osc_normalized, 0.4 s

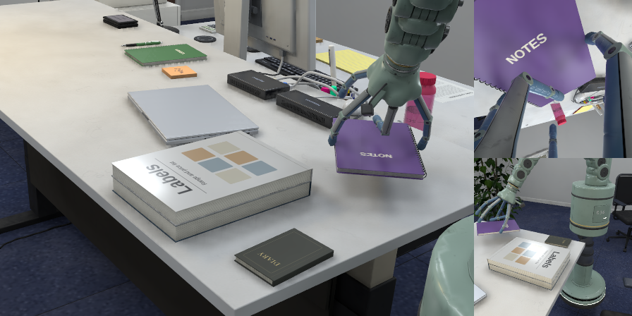R 130 -686 100, 6 -56 -83, 9 -82 56, 134, tips 0 20 176, 81 -26 195, 59 81 192, -59 81 192, -82 -27 195. Camera 262 475 547, 10 -90 -41, -99 -13 4

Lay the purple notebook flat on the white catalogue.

[0.423, 0.173, 0.130, 0.009, 0.005, -0.302, -0.47, 0.000, 0.000, 0.000, 0.000, 0.000, 0.000, 0.000, 0.000, 0.000, 0.000, 0.000, 0.000, 0.000, 0.000, 0.000]
